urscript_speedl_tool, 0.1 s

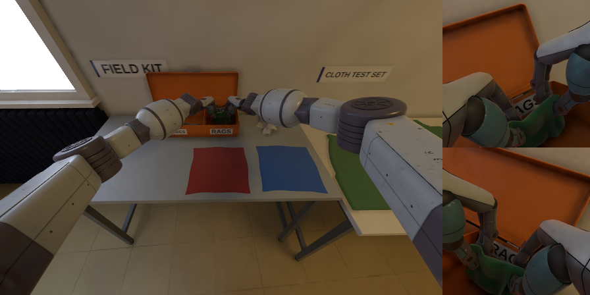R 40 546 837, -30 91 28, -18 -34 92, 0, tips 22 50 151, 30 70 154, 6 70 153. L -44 547 833, 30 92 27, -16 32 -93, 0, tips 22 -48 154, 30 -68 156, 6 -66 154. Base. Head 0 45. Camera 1448, 0 71 71, 100 0 0

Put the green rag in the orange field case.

speedl(in_tool([0.002, -0.032, 0.009, 0.09, 0.04, 0.05]), a=5) # right
rq_move(255) # right
set_thumb([0.000, 0.000, 0.000]) # right
set_index([0.000, 0.000, 0.000]) # right
set_middle([0.000, 0.000, 0.000]) # right
speedl(in_tool([0.003, 0.025, 0.004, -0.20, 0.07, 0.01]), a=5) # left
rq_move(255) # left
set_thumb([0.001, -0.025, -0.015]) # left
set_index([0.002, 0.020, -0.005]) # left
set_middle([0.004, 0.018, -0.007]) # left
set_base([0.000, 0.000, 0.00])
set_head([0.00, 0.00])
